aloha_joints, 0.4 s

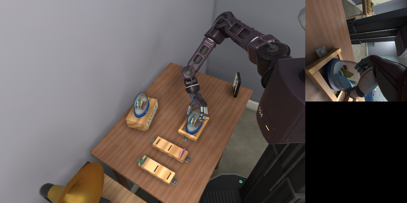R joints 72 80 -113 113 -46 50 18, 294 -208 77, 36 52 -77, -83 56 -1, 54, tips 12 5 104, 17 72 105, 3 71 105, -10 68 102, -23 68 92. Torso joints 876. Base. Camera 429 400 901, 6 -66 -75, -100 1 -9
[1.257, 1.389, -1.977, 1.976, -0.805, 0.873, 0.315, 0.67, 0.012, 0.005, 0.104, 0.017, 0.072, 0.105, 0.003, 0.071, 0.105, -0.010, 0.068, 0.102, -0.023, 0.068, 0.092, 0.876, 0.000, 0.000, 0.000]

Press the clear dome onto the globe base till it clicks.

[1.247, 1.385, -1.979, 1.969, -0.802, 0.868, 0.304, 0.48, 0.012, 0.025, 0.103, 0.017, 0.064, 0.105, 0.003, 0.063, 0.104, -0.010, 0.065, 0.102, -0.023, 0.068, 0.092, 0.876, 0.000, 0.000, 0.000]
